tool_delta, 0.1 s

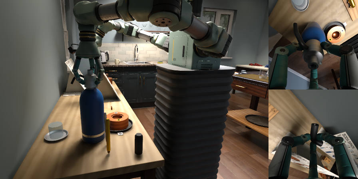R -314 63 1097, -57 82 -7, -44 -22 87, 15, tips 0 -15 146, 14 9 146, -13 8 146. L -173 136 631, 0 100 0, -4 0 100, 43, tips 0 28 145, 22 -18 144, -28 -13 145. Base. Camera 391, 0 26 97, 100 -1 0

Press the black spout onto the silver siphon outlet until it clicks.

R500500501500500500485t502509496i479490487m517496492 L498500510500500512485t500472487i470523480m537518479 B500500500
